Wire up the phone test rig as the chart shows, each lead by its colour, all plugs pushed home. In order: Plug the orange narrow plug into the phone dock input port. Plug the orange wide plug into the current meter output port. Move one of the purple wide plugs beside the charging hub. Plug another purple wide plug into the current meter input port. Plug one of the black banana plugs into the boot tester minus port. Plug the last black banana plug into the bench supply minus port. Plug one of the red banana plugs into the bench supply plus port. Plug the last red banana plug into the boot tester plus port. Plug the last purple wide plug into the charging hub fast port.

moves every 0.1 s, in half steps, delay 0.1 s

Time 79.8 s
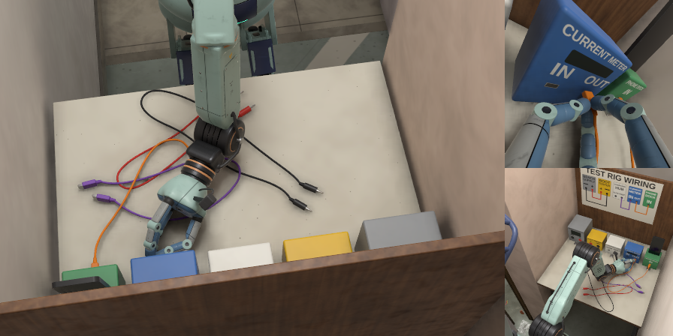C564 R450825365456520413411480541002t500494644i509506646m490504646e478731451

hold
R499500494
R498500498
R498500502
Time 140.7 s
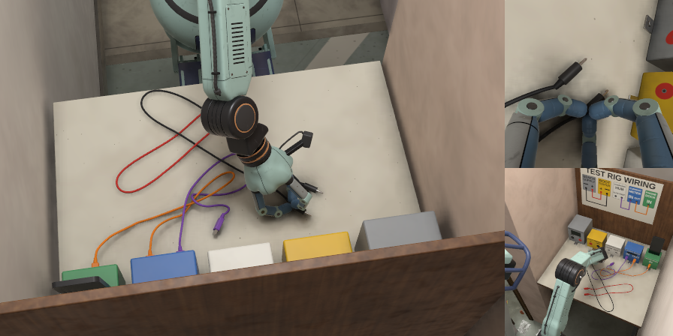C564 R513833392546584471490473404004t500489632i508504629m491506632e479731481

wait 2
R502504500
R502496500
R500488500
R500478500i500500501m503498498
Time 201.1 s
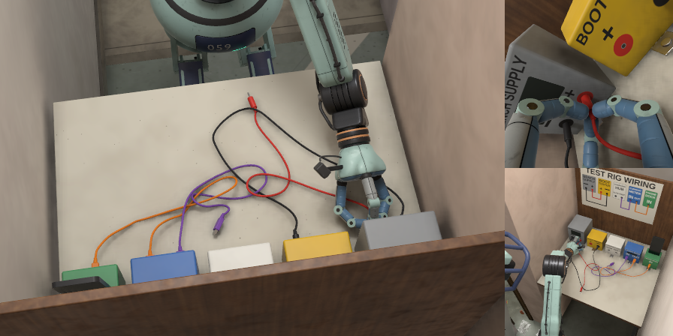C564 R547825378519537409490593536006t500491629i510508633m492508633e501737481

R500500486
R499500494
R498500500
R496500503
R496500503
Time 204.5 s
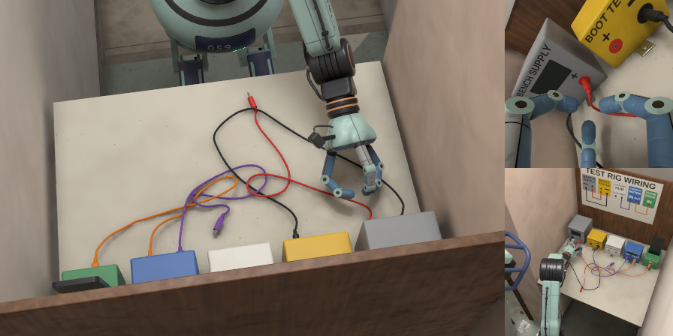C564 R542819393525545414468588536028t500478633i519511632m481511633e492725494

R473490531510464543500
R471492532509466541500
R471492530507464539500
R469494530507462539500
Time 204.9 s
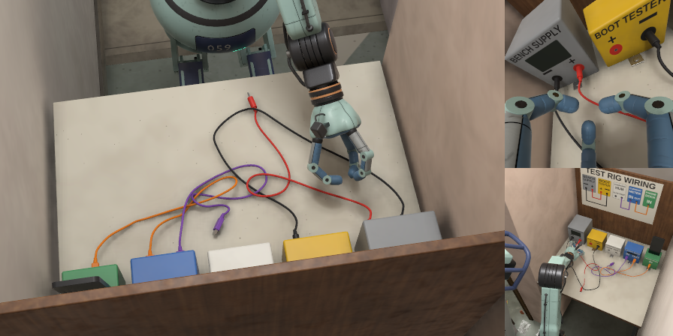C564 R536817400530558424435570528028t500478633i519511632m481511633e485720502

R469496530507464537500
R476496525505472530500
R481498518506480521500
R484500513505484517500
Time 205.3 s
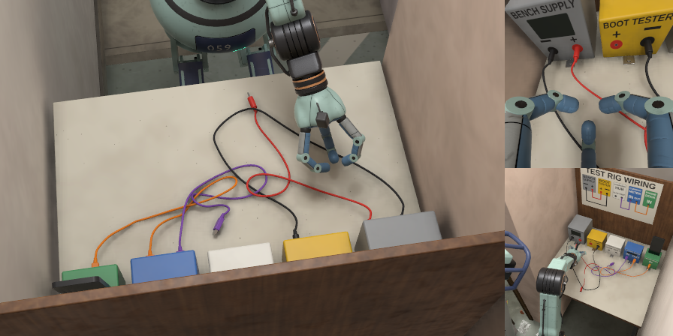C564 R531817406531568434414550512028t500478633i519511632m481511633e481718507

R488500512503484516500
R484498515503478518500
R476498523506470525500
R469498530507460529500
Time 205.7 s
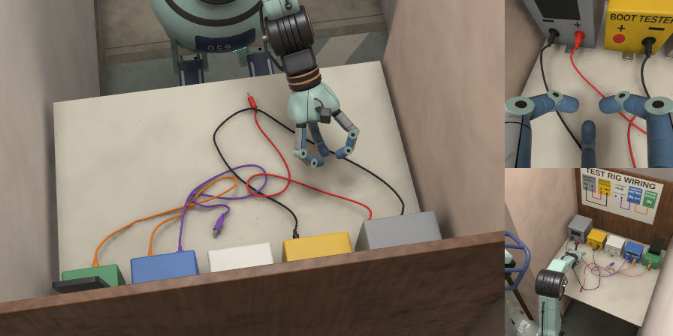C564 R527817409531575441407538499028t500478633i519511632m481511633e479717510

R467500532508456531500
R467500530510456533500
R467500530510456533500
R467502532511454530500
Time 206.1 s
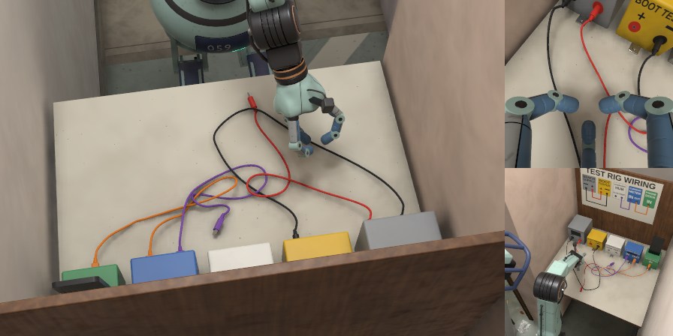C564 R521817416530583453405519474028t500478633i519511632m481511633e478716513

R469502532513454528500
R469504530515454526500
R469504530517454525500
R468504528516454524500
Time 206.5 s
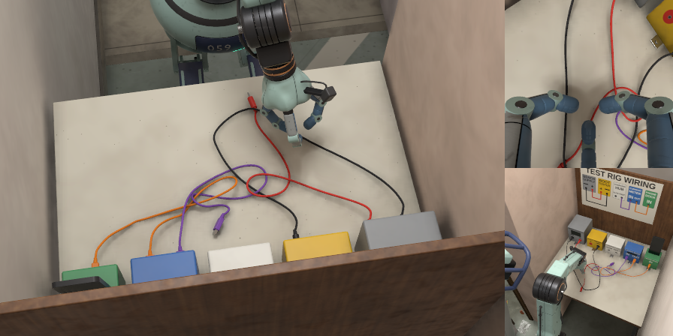C564 R513817424524593473420503440028t500478633i519511632m481511633e477716513

R470506528518452521500
R471508530520452519500
R472506527521452517500
R472508525525452516500
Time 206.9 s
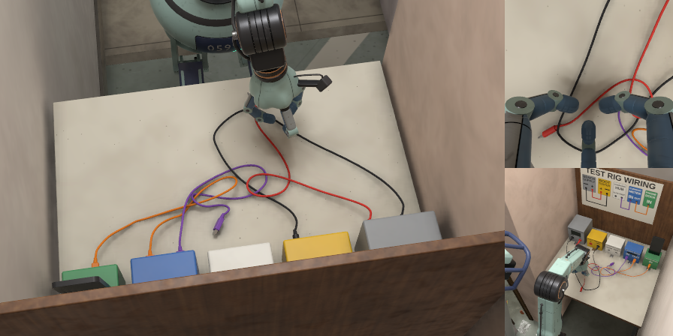C564 R506819431515599493446502416028t500478633i519511632m481511633e478717510

R474510525527454514500
R476510525526454512500
R478510524528454509500
R478514522532456507500
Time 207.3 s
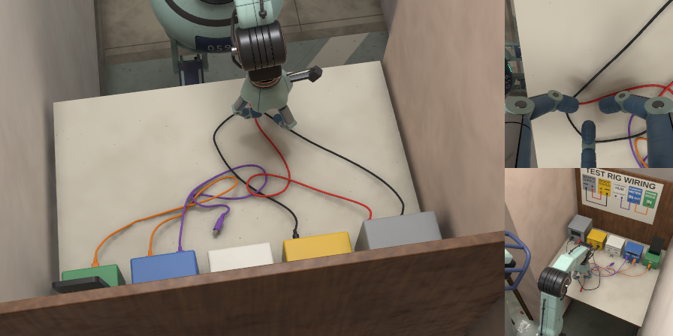C564 R500820437504599515478516404028t500478633i519511632m481511633e480720502

R479516520533458504500
R483518517533458504500
R487520517537458502500
R490520512535464500500
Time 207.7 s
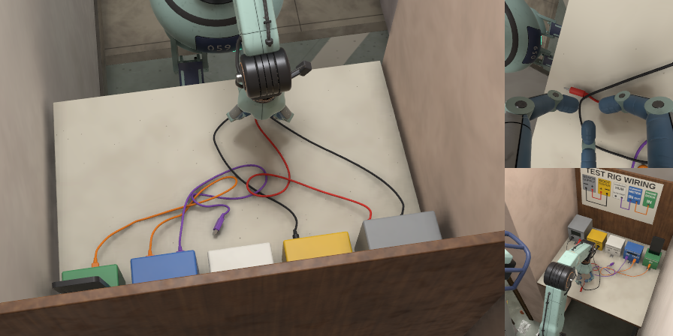C564 R495824442492592539509539408028t500478633i519511632m481511633e483725490

R493518507526472499500
R497512505516482499500
R498506502508492501500
hold
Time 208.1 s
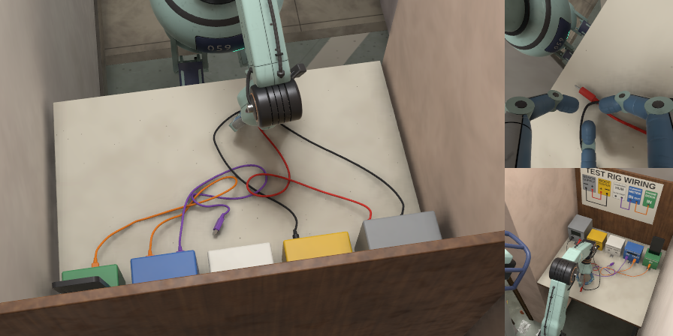C564 R494827444485584552525554420028t500478633i519511632m481511633e485730484

hold
R495500515
R489500530
R487502541500494500500
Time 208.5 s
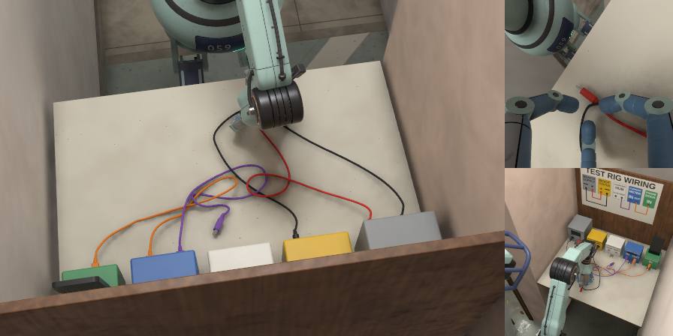C564 R493827446484584552525555420028t500478633i519511632m481511633e484728486

R487504543500488500500
R489510539500490500500
R489514532
R492518522
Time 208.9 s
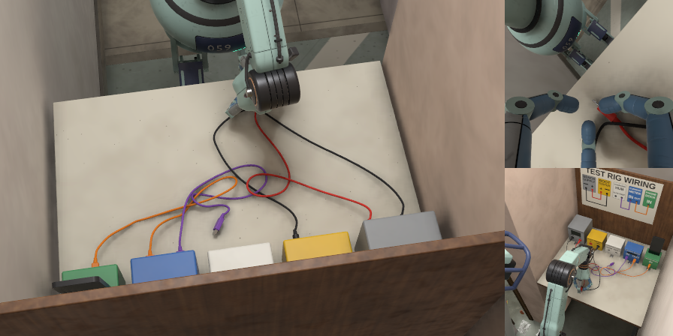C564 R490828455481584551530554421028t500478633i519511632m481511633e483725491

R496520513
R499520504
R500516500
hold
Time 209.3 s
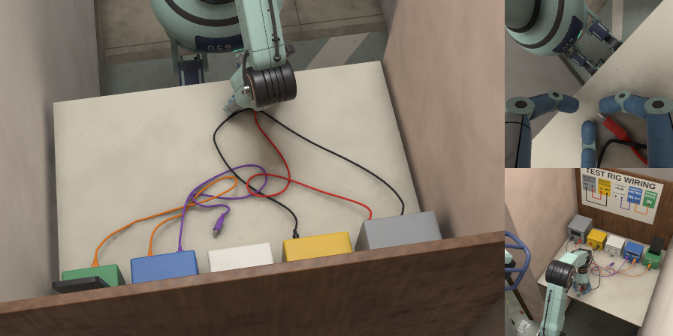C564 R489832457481584551530555422028t500478633i519511632m481511633e483726490

hold
Ri501501501
hold
Rm500501501
R502500498
R503498495
R504498489
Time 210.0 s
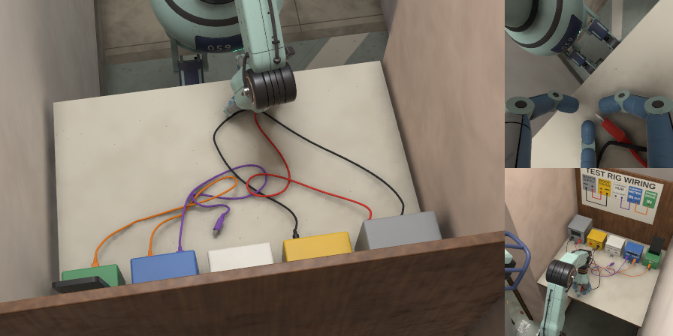C564 R489833457481584551530554421028t500478633i519511633m481510633e483726490

R505500483
R508500478
R508500476
R508500476
